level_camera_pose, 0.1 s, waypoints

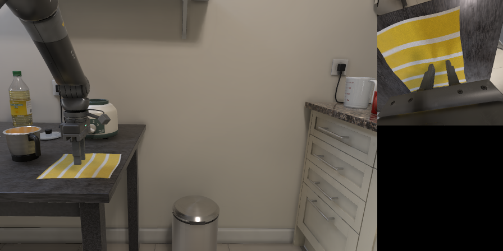R -332 298 766, 0 100 0, 9 0 -100, 29. Camera 1097, 1 23 97, 100 -3 0
R417575442500600500509500400029

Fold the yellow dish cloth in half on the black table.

R415571464500600500509500400029
